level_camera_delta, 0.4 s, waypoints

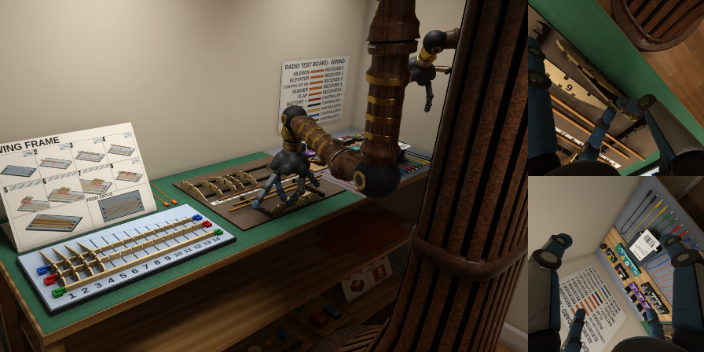R 609 391 1829, -2 77 64, -75 41 -51, 195, tips 0 -110 179, 109 0 179, 0 109 179, -109 0 179. L 115 677 1360, 0 100 0, 66 0 -75, 10, tips 0 15 179, 146 0 158, 0 -15 179, -146 0 158. Base. Camera 1483, 2 40 92, 100 -5 0

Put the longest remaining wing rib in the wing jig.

R500500500t500500500i500500500m500500500r500500500 L500500500500500500490t500491498i500500500m500510498r500500501 B500500500
